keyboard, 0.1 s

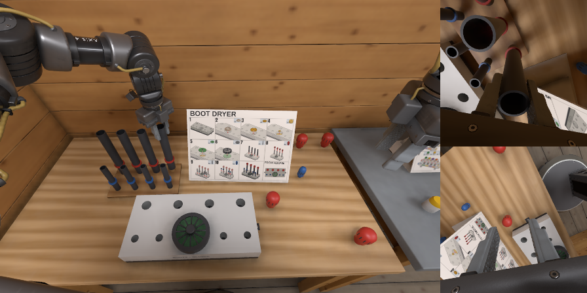R 317 272 238, 0 100 1, -28 1 -96, 40. L -208 465 505, 0 100 0, 61 0 80, 31. Base. Camera 697, 0 73 69, 100 0 0

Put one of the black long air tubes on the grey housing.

L> d8 r14 s6 x31
